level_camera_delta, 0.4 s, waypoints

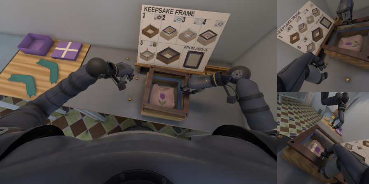R 266 552 246, -10 99 2, -98 -10 18, 21, tips 17 27 124, 24 64 126, 6 63 125, -10 43 56, -22 42 51. L -58 514 297, 0 100 0, -71 0 -71, 12, tips 15 -33 125, 21 -60 126, 4 -60 125, -13 -61 121, -27 -63 109. Base. Head 0 66. Camera 1467, 0 91 41, 100 0 0

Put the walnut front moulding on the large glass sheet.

R500502501500499500485t503530489i497481493m500484492r500500500l500500500 L500500500500500500501t500500500i500500500m500500500r500500500l500500500 B500500500 E501500
